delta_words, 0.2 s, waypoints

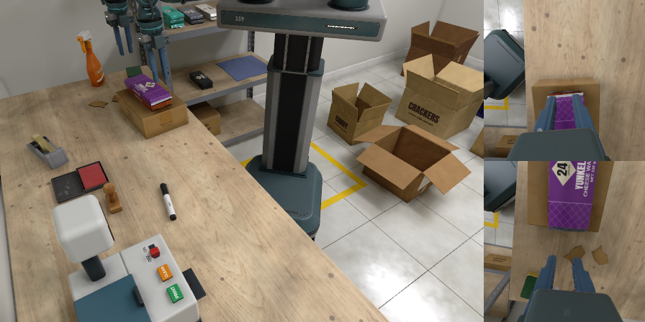R -412 477 1158, -4 100 5, -78 0 -63, 22. L -251 477 957, 4 100 -4, -77 0 -64, 22. Camera 692, 1 65 76, 100 -1 0

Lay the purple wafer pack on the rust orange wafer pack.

done
